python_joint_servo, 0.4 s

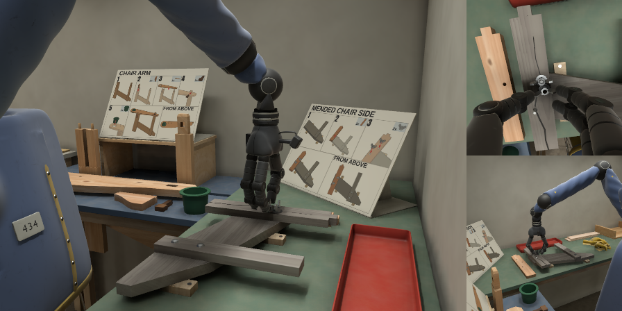R joints 143 3 -120 106 -49 43 -51, 623 151 884, 0 0 -100, -41 -91 0, 34, tips 0 -29 176, 15 30 178, -15 26 177. Torso joints 351. Base. Camera 676 -729 1175, -14 97 -21, 99 14 -1
arm.servo_j([2.493, 0.050, -2.094, 1.848, -0.861, 0.758, -0.885])
arm.gripper.move(0.034)
arm.move_thumb(0.000, -0.029, 0.176)
arm.move_index(0.015, 0.030, 0.178)
arm.move_middle(-0.015, 0.026, 0.177)
torso.move(0.351)
base.move(0.000, 0.000, 0.000)

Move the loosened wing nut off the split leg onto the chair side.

arm.servo_j([2.513, 0.055, -2.081, 1.843, -0.872, 0.783, -0.888])
arm.gripper.move(0.019)
arm.move_thumb(0.000, -0.025, 0.176)
arm.move_index(0.015, 0.023, 0.177)
